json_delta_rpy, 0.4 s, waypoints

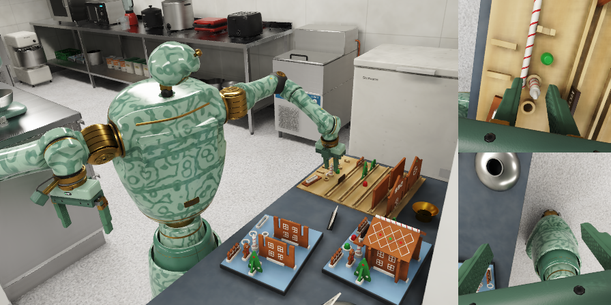R 361 -360 322, 0 0 -100, -76 -65 0, 110. L 228 610 51, -5 17 -98, 97 26 -1, 30. Base. Camera 1183 -416 871, -77 44 -47, 53 84 -9

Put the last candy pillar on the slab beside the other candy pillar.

{"right": {"position": {"x": -0.1, "y": -0.1, "z": -0.3}}, "left": {"position": {"x": 0.6, "y": 0.1, "z": -4.1}, "rotation": {"roll": 0.0, "pitch": -0.1, "yaw": -0.1}}, "base": {"forward": 0.0, "left": 0.1, "turn_left": 0.0}}
